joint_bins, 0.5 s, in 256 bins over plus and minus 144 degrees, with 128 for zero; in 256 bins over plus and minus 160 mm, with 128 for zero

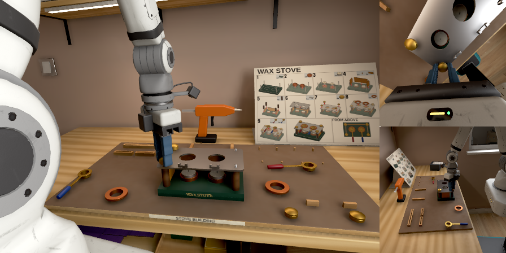R joints -4 19 135 0 26 42, 420 22 104, 0 0 -100, -61 -79 0, 24. Torso joints 587. Base. Camera -13 -204 329, 90 33 -30, 32 -94 -6

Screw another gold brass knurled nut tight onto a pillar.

128 128 128 128 128 185 0 128 128 128 128
